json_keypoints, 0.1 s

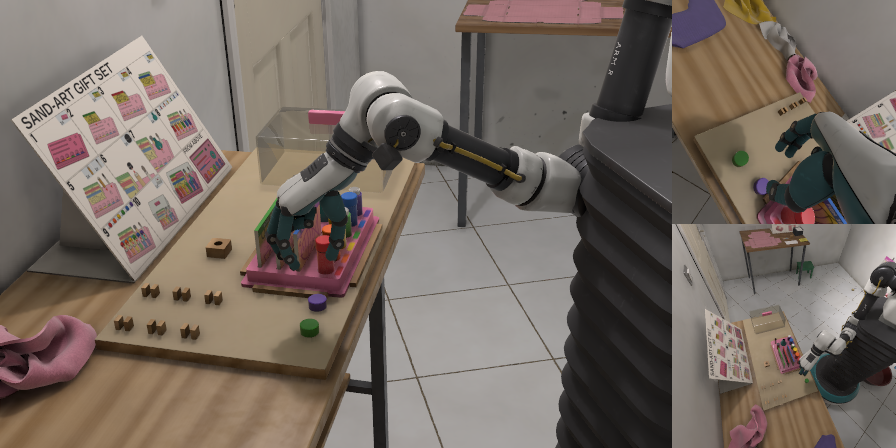R 472 -212 959, 0 0 -100, 100 -5 0, 37, tips 15 21 124, 24 72 125, 6 73 125, -10 40 66, -22 39 59. Base. Camera 664 750 1541, -20 -85 -48, -97 26 -5
{"arm": {"points": [471.3, -212.2, 1078.6, 443.5, -210.6, 958.5, 500.2, -213.7, 958.8], "thumb": [14.6, 20.7, 124.3], "index": [24.1, 72.2, 125.5], "middle": [6.2, 72.8, 125.1], "ring": [-10.1, 40.0, 65.9], "little": [-21.6, 38.8, 59.2]}, "base": [0.0, 0.0, 0.000]}

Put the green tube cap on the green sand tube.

{"arm": {"points": [479.8, -195.9, 1069.2, 452.2, -199.2, 949.1, 508.4, -191.9, 949.4], "thumb": [14.8, 20.6, 124.3], "index": [24.1, 72.3, 125.5], "middle": [6.2, 72.9, 125.1], "ring": [-9.5, 40.3, 65.7], "little": [-21.4, 38.8, 59.0]}, "base": [-0.1, -0.1, 0.000]}
